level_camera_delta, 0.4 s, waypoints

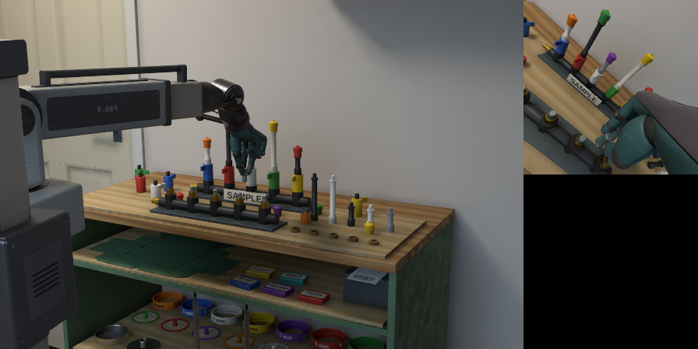R -49 390 1731, 0 100 -1, 46 1 89, 4, tips 15 37 122, 23 56 122, 7 56 123, -8 29 64, -17 31 56. Base. Camera 1384, 0 23 97, 100 1 0

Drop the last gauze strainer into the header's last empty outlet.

R371508577500453500496t500511496i499495499m499493497r500501499l501499501
